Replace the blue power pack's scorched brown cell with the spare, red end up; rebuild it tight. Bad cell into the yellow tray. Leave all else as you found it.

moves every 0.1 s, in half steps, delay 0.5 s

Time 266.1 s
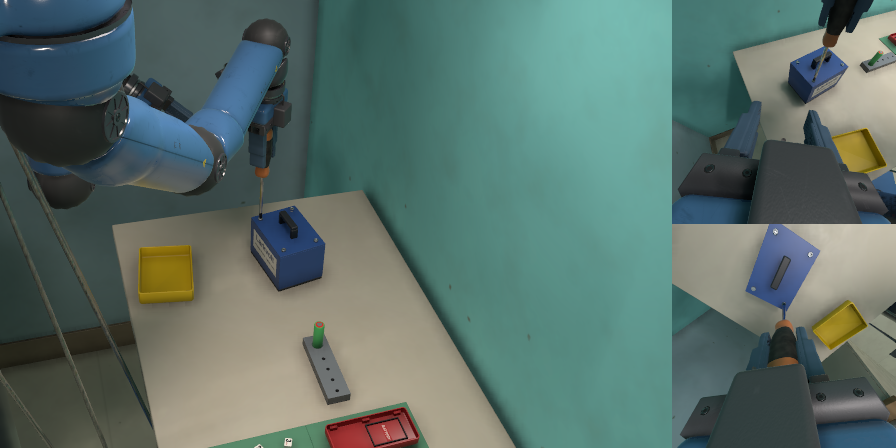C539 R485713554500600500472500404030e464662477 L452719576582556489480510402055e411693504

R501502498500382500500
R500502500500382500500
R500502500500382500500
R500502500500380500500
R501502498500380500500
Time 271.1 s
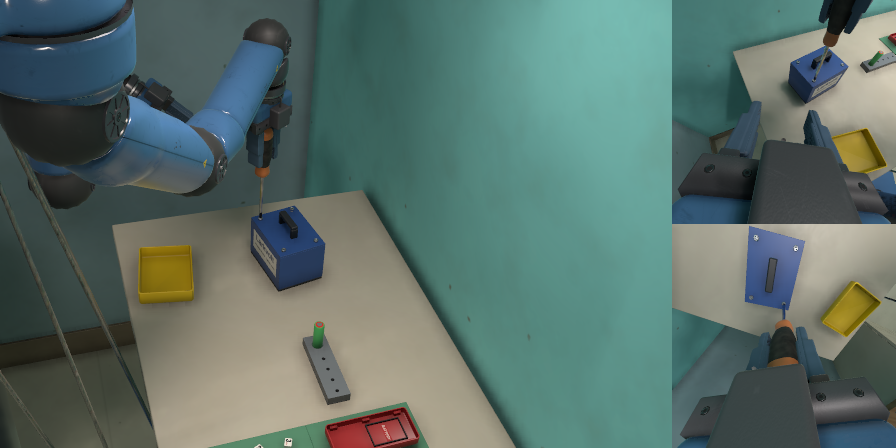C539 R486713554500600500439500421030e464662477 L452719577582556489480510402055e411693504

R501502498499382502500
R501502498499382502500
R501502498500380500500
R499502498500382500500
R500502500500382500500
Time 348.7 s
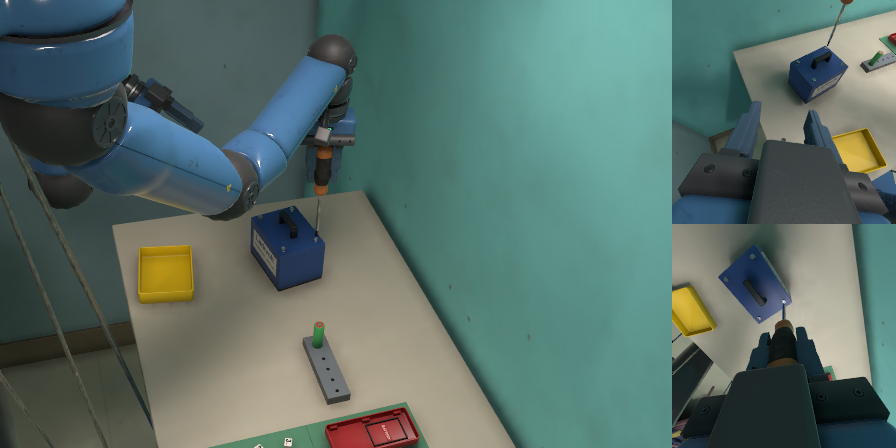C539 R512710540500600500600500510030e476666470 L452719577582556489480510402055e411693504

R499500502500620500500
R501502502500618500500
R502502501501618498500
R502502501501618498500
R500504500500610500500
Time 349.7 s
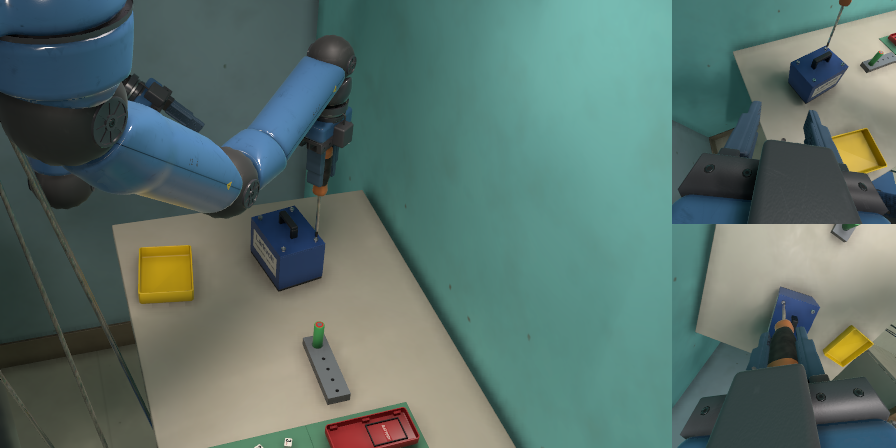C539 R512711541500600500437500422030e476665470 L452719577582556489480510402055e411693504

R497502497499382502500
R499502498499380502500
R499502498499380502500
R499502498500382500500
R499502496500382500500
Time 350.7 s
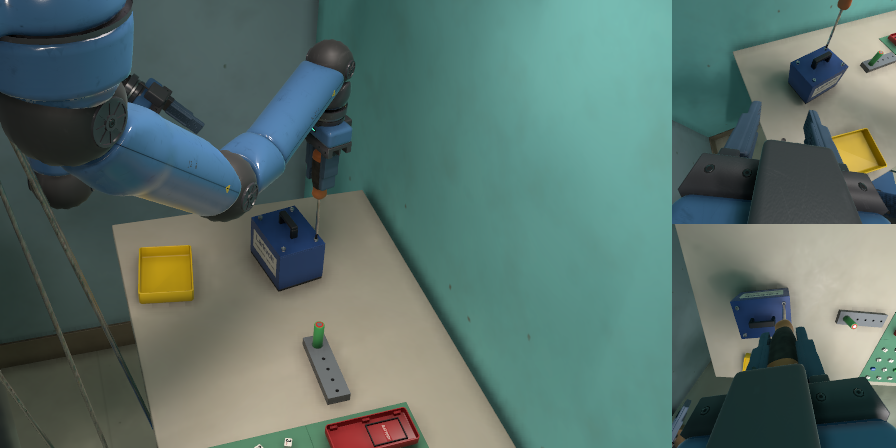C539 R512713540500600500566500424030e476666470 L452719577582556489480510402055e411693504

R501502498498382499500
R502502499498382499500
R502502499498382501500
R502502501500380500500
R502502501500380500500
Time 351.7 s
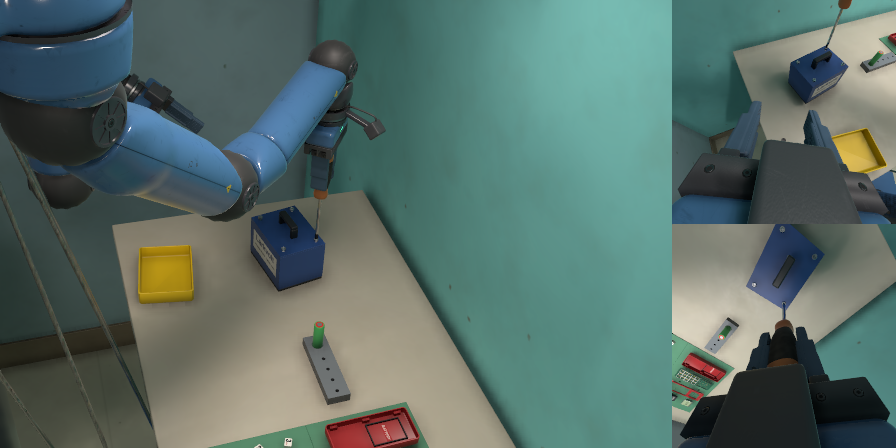C539 R513713540500600500518500598030e476666469 L452719577582556489480510402055e411693504

R500502500500476500500
hold
hold
R500492500
R500482500500508500500
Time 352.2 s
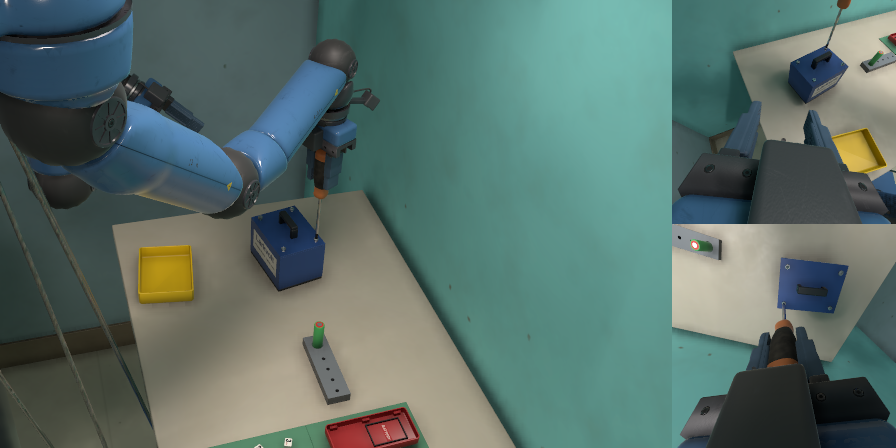C539 R513713540500600500424500565030e476665470 L452719577582556489480510402055e411693504

R500484500500550500500
R501492498500596500500
R501496496500614500500
R499498498500616500500
R499500498500618500500
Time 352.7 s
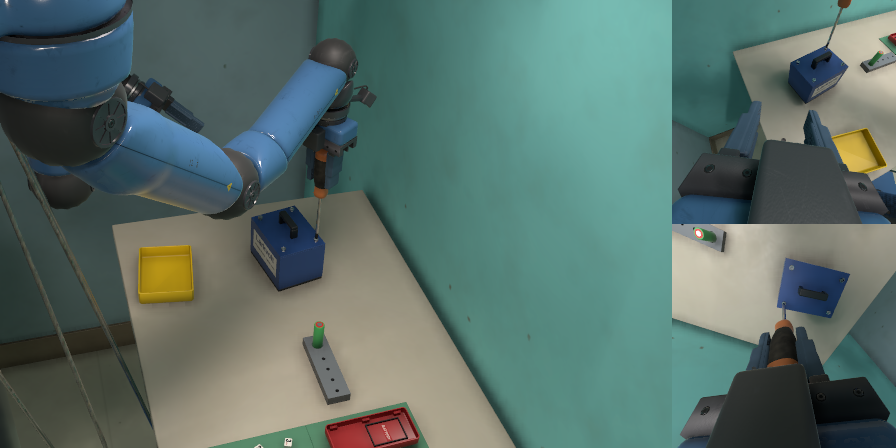C539 R513712540500600500422500562030e476665470 L452719577582556489480510402055e411693504

R499500498500618500500
R499498498500618500500
R498498499500620500500
R496498499500620500500
R496500499500618500500
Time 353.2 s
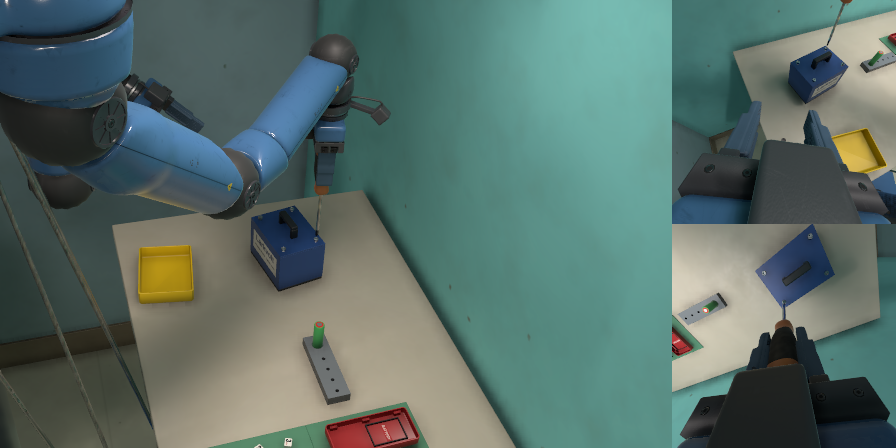C539 R513710540500600500502500600030e476665470 L452719577582556489480510402055e411693504

R498500499500618500500
R498500501500618500500
R498498501500618500500
R498498501500618500500
R499498502500618500500
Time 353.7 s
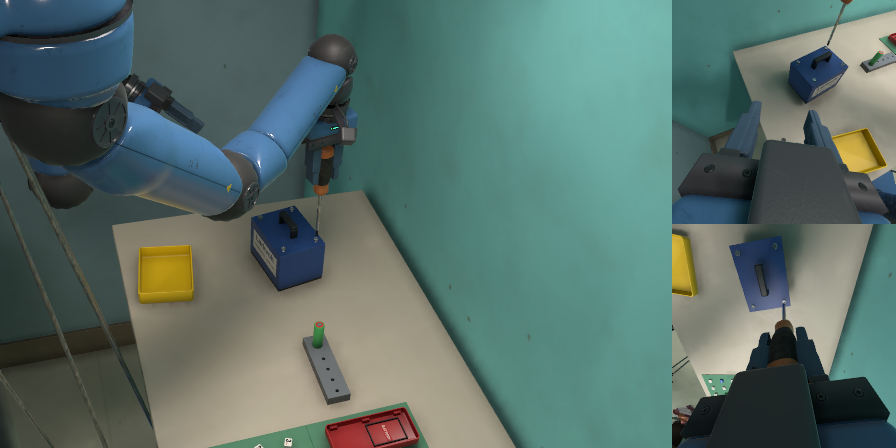C539 R512710539500600500591500542030e476666470 L452719577582556489480510402055e411693504

R499498502500618500500
R499500502500618500500
R499500502500618500500
R499502502500618500500
R501502502501618498500
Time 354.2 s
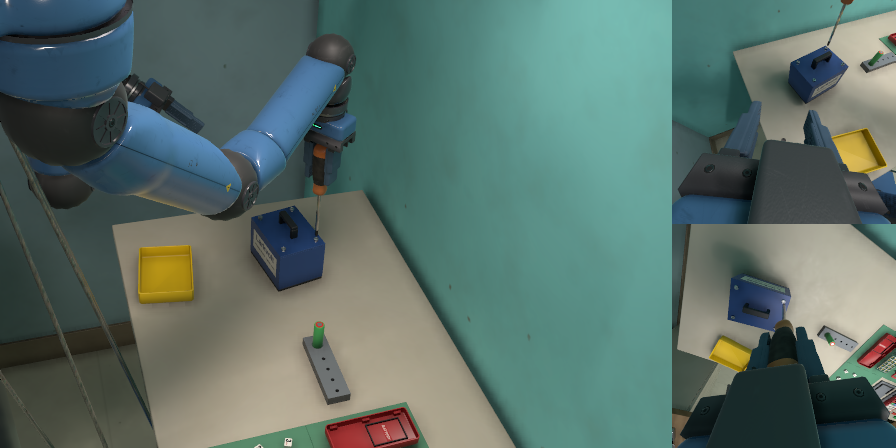C539 R512710540500600500577500437030e476666470 L452719577582556489480510402055e411693504

R502502501501618498500
R502504501502610501500
R502510501502570501500
R500512500500516500500
R498508499500454500500
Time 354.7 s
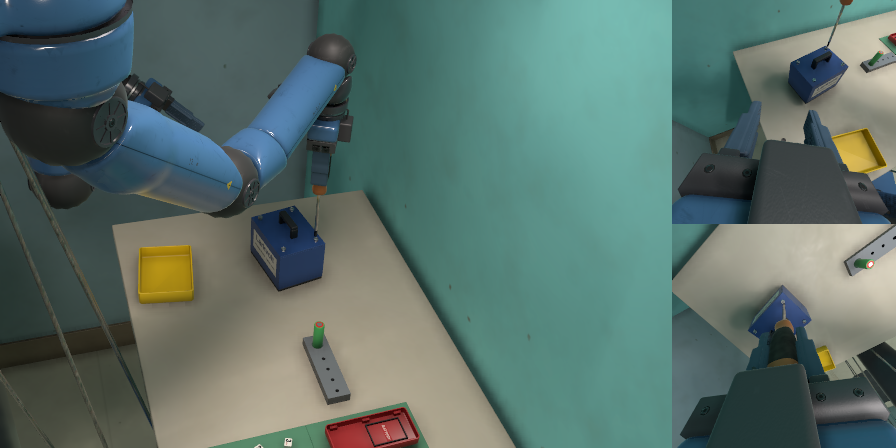C539 R512711540500600499477499403030e476665470 L452719577582556489480510402055e411693504

R496504499500406500500
R497502497500384500500
R497502497499380502500
R499502498499380502500
R499502498499382502500
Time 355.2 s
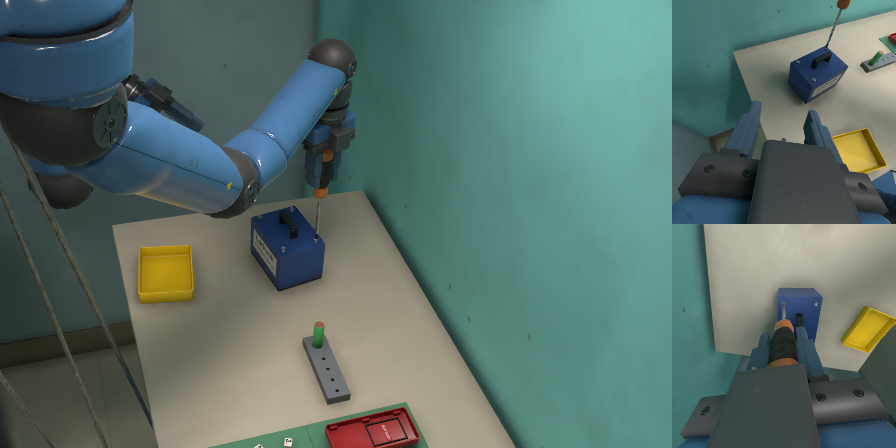C539 R512713541500600500425500434030e476665470 L452719577582556489480510402055e411693504

R499502496500382500500
R499502496500380500500
R501502496498380499500
R501502498498382499500
R501502498498382501500
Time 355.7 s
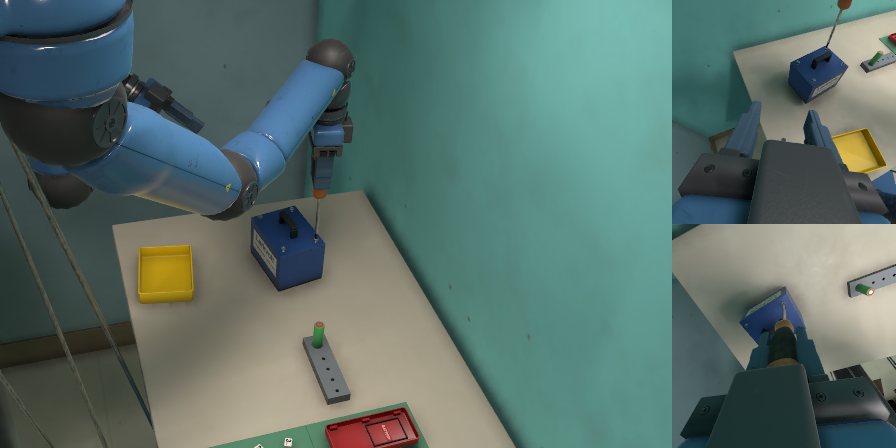C539 R512713540500600500526500404030e476666470 L452719577582556489480510402055e411693504

R503502497498382501500
R503502497500382500500
R501502498500382500500
R502504499498382499500
R502504501498380499500
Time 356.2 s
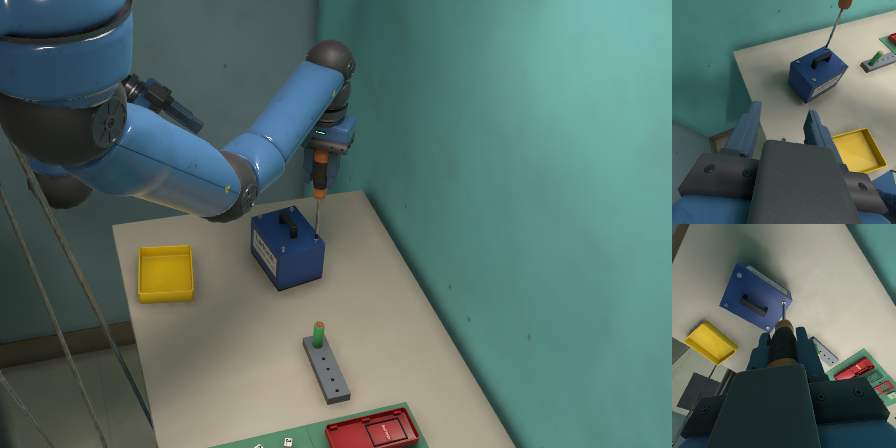C539 R512713540500600500596500471030e476666469 L452719577582556489480510402055e411693504

R502504501500380500500
R502504501500382500500
R502502501500382500500
R501502502500382500500
R499502502500382500500
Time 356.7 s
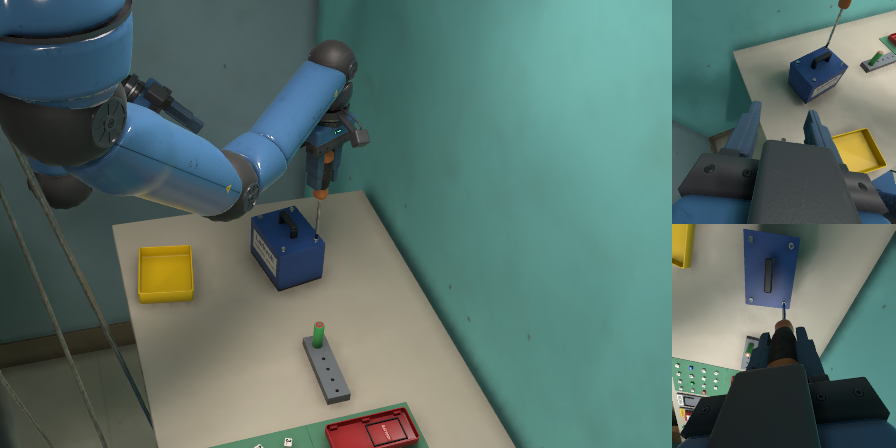C539 R513713540500600500560500580030e476666469 L452719576582556489480510402055e411693504

R499502502500390500500
R499502502500430500500
hold
hold
hold
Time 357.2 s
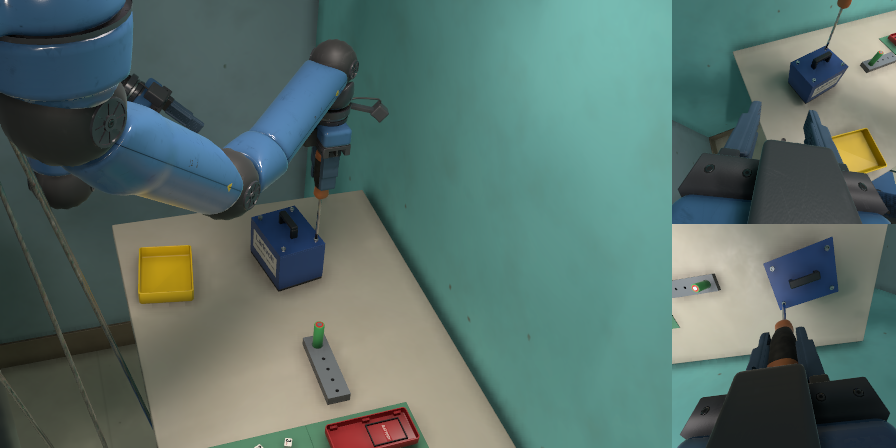C539 R513713540500600500464500593030e476665470 L452719577582556489480510402055e411693504

R500492500 L509488498
R500478500 L522472495
R498458501500504500500 L538448489
R495444505499510502500 L554428483
R487446511501528504500 L561420481
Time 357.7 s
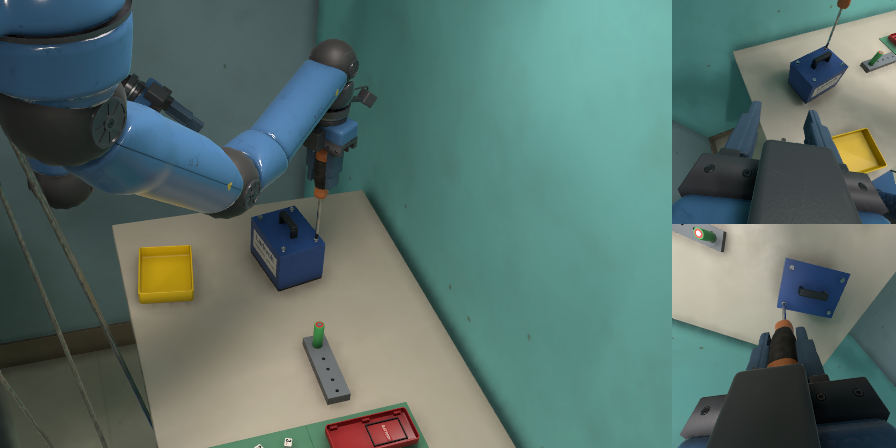C539 R513713540500600500421500562030e477665470 L452719577582556489480510402055e411693504

R481456518502546509500 L558422482500498500500
R473474524503562513500 L543440487
R470490527502572517500 L527462493
R467496531499574518500 L513482497
R467496531495576517500
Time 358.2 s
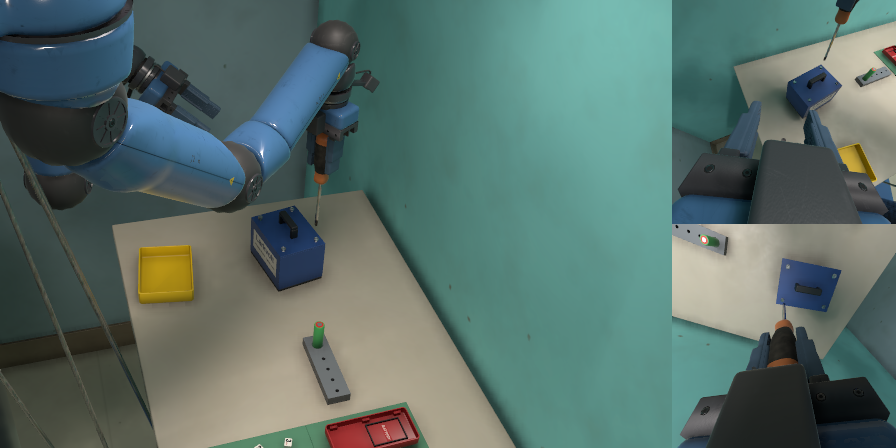C539 R512703541499600500425499567030e477664471 L462707574582556489480510402055e410693503

R468496529493576519500
R468496529492576521500
R465496530490574520500
R465496530488574522500
R468494529486574521500
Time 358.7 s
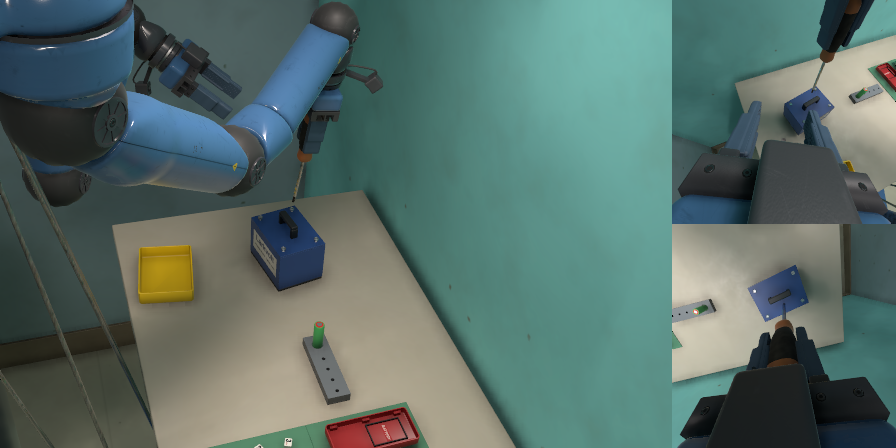C539 R504699548486599505479492597030e478659475 L471695572582556490481510402055e409693505

R468496529484574523500
R467496531483572524500
R468494529481572526500
R468496529477572525500
R469494529476570527500
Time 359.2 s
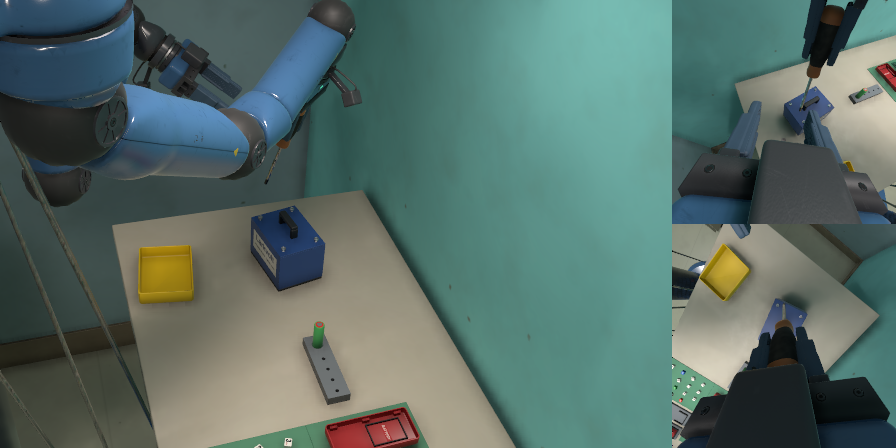C539 R495698556473596510549505587030e478655479 L470695572582556490481510402055e409693505

R469494529474566526500
R471496525475560524500 L501500498
R478496519481544518500 L509506498
R487498511489528511500 L519514497
R495498505494514507500 L533522494
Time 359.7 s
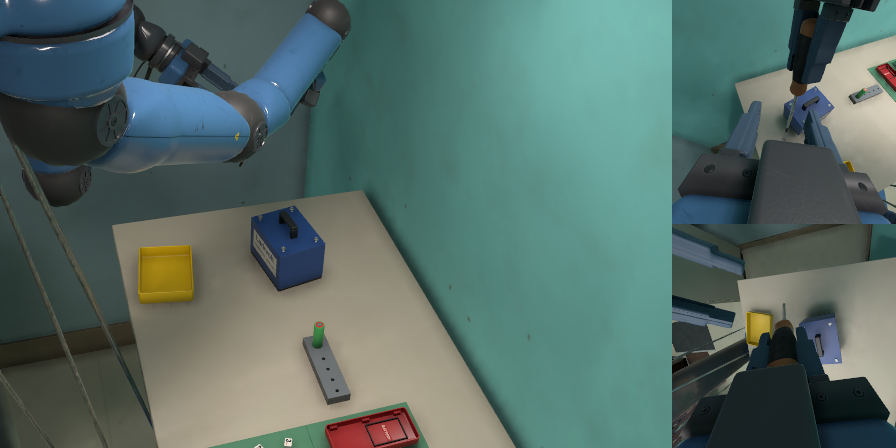C539 R486697564460590515588534534030e477650482 L470695572582556490481510402055e409693505

R498500499 L539526494
L532520496
L519512497500500500460
L509506498500500500460
L501502498500500500460
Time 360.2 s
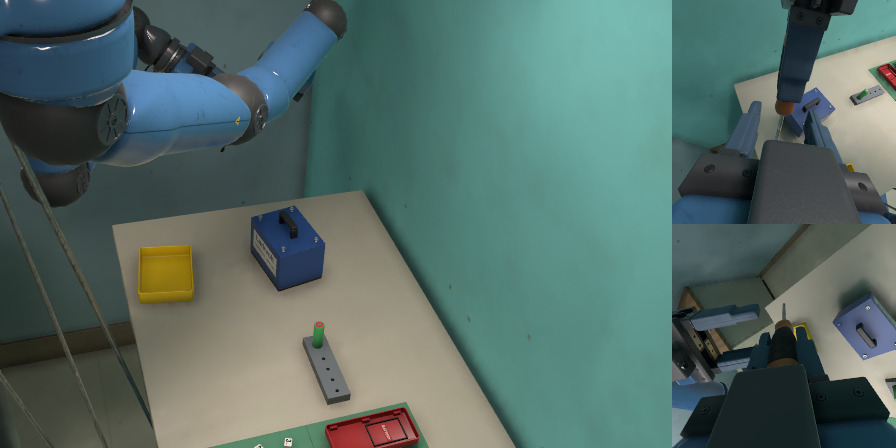C539 R480696570451586518586551489030e477646485 L474698571582556490481510402055e408693505

L498500499500500500460
L500498500500500500462
L500498500
hold
hold
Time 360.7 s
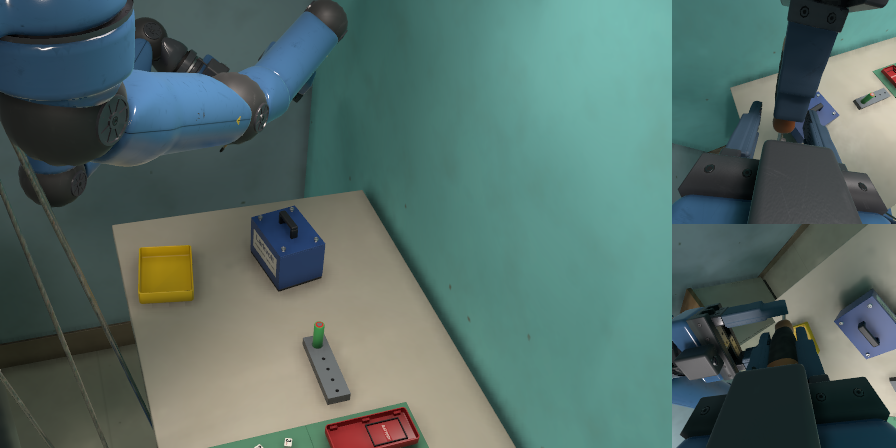C539 R480696570451585518585551489030e477645486 L480702570582556489481510402046e407693504

R501500498500500500525
hold
hold
hold
hold
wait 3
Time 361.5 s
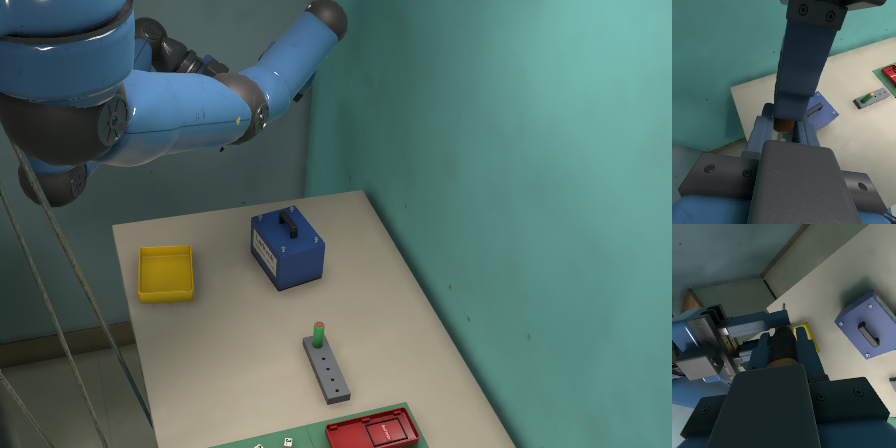C539 R480696570451585518585551489030e477645485 L480702570582556489481510402027e407693504

R502490499
R512476495
R526462488 L502502501498498501500
R541448478501500498500 L504508501490492506500
R549456465500496494500 L509518505477482510500
R552482452499494489500 L515528506462470517500
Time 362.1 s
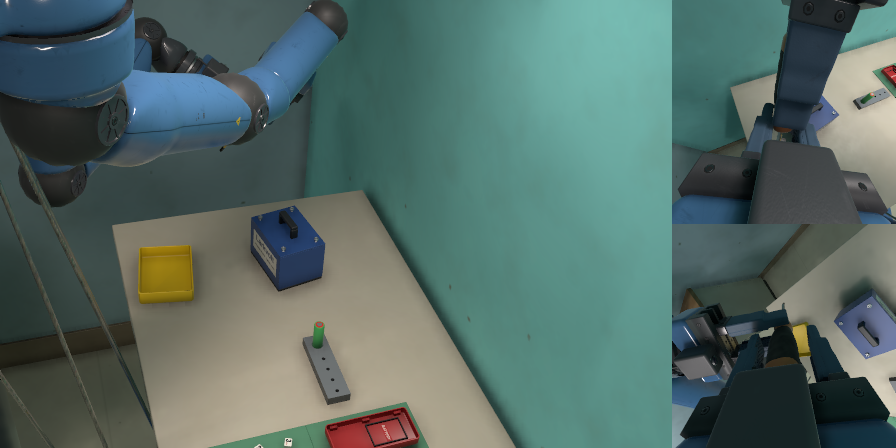C539 R480696570451585518585551489055e477645485 L480702570582556489481510402027e407693504

R551518441498490485485 L521536508455462523500
R549552432497488479500 L520540510450456526500
R546574427498486477500 L520540510450452526500
R547586424496486476500 L520540510452450526500
R546590421496484476500 L520540510454448525500
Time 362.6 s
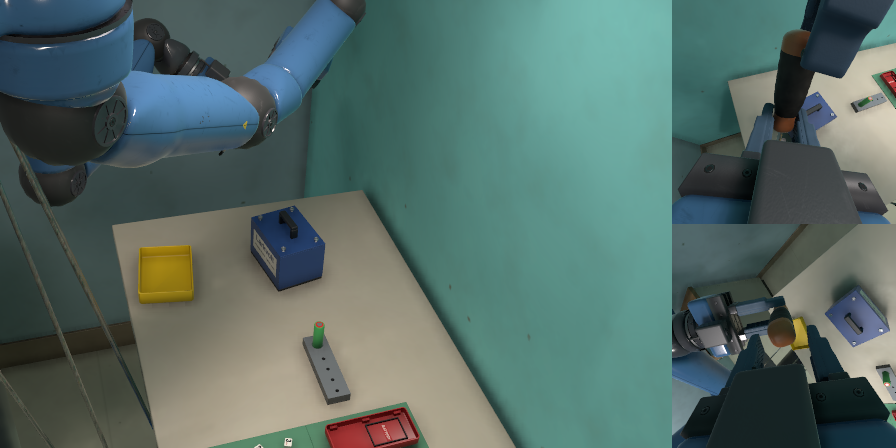C539 R489686565453586518586549490055e481646483 L481704571580559490488500401027e407693505

R546590421496484476500 L520540510456446524500
R546588421494484476500 L520540510456444524500
R547588424492484475500 L520540510458444524500
R545586425492484475500 L518540509460442525500
R542584426494484478500 L520540510463440523500
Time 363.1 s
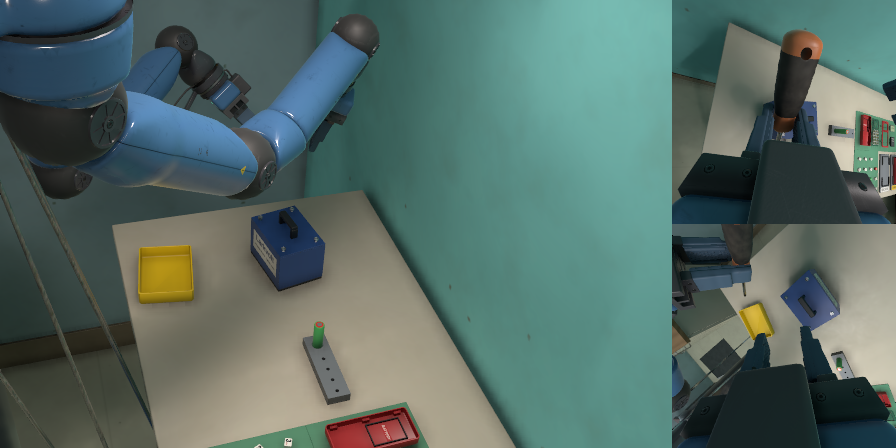C539 R502701547469594512595532499040e481661472 L486715574569572491533458415027e409693511

R537568438494488482500 L520540510465438524500
R526546457495492486500 L518540509467438522500
R514526477 L520538511471436523500
R505510491499498498500 L520538511473434522500
L520538510473434522500
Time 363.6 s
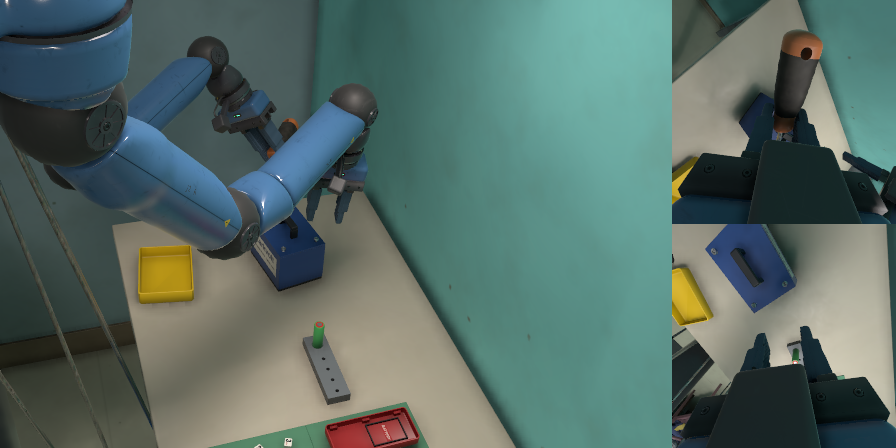C539 R515725525490599504599510513040e477675457 L492727576555583493577446466027e413693517

L518540509476434520500
L518538509480432522500
L518538509482430522500
L520538510484430521500
L520538510487430519500
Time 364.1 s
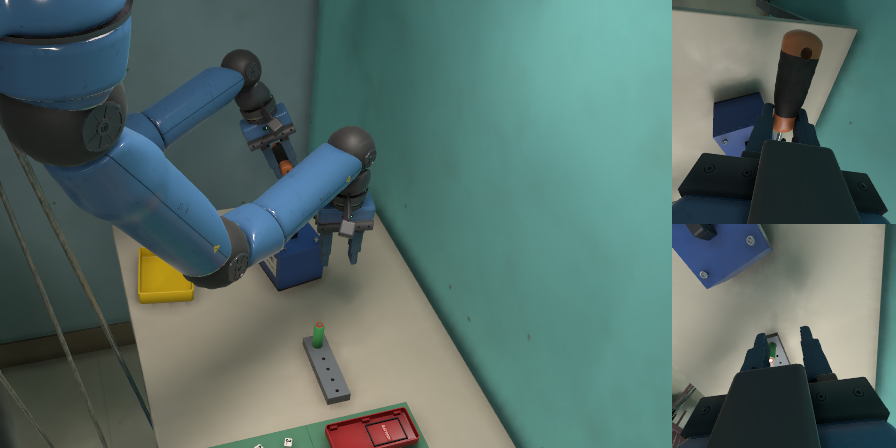C539 R522737515500600500598500520040e475679451 L498738579540592495587464532027e420692524

L520536511489430520500
L520536511493428519500
L520536510495430517500
L517536507497434518500
L515534506498444514500
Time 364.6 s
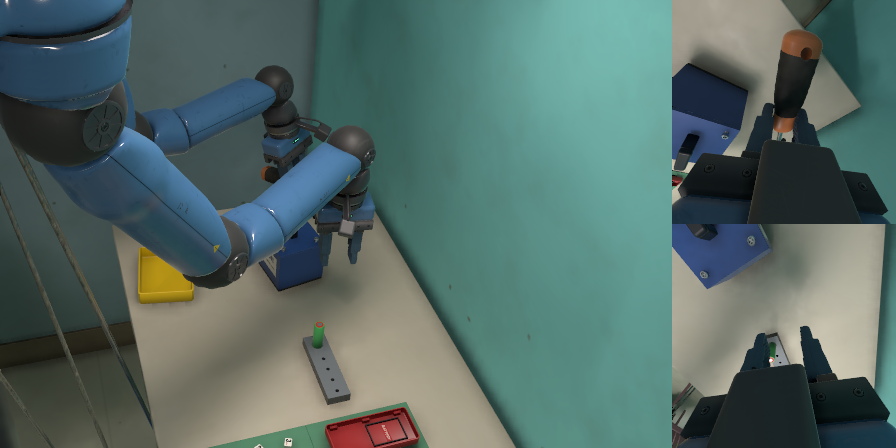C539 R522737515500600500598500520040e475679451 L503749582523597497553490584027e430689531

L511532505499458510500
L507530504500472506500
L503528503501486502500
L500522500
L498514499500500500500
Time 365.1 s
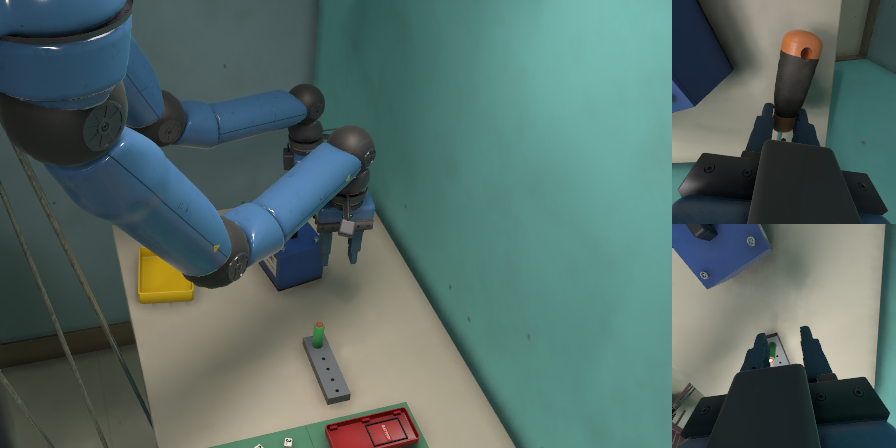C539 R522737515500600500598500520040e475679451 L509760585506600499490501600027e443683538

L498508499500500500528
hold
L500500500
hold
hold
